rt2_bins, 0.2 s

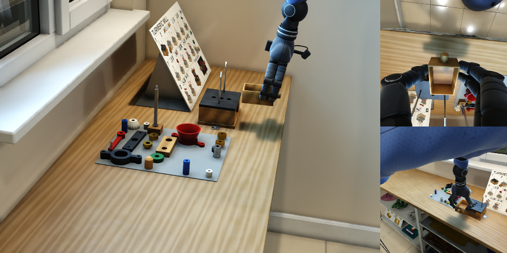R 607 -270 130, 17 4 -98, -18 98 1, 62, tips 0 -43 176, 15 42 178, -15 42 178. Base. Camera 261 1483 814, 29 -86 -42, -94 -35 6

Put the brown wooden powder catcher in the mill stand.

0 121 108 106 129 128 125 176 128 128 128 128 128 128 128 128 128 128 128 128
